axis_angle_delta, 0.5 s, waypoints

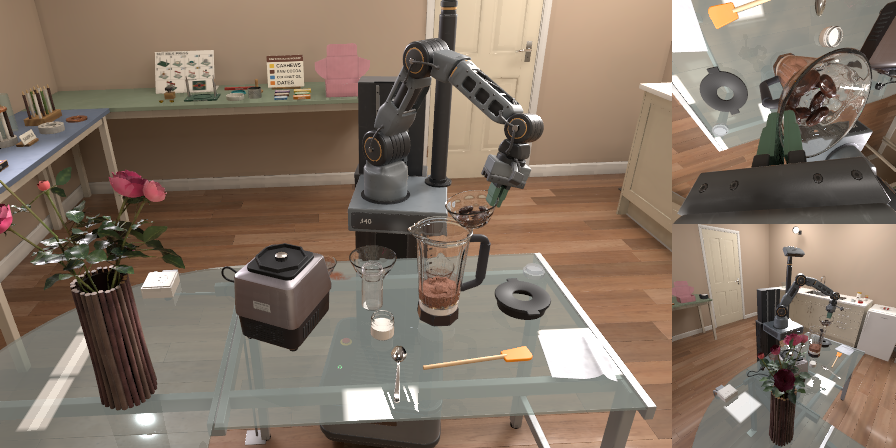R 378 301 374, 7 -27 -96, 22 -94 27, 5. Base. Camera 1635 140 927, -88 -17 -45, -18 98 -3

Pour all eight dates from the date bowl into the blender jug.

position: -3.1 3.4 0.0; rotation: 0.89 0.19 -0.41 14.1; gripper: 0.0
base: 0.0 0.0 0.0
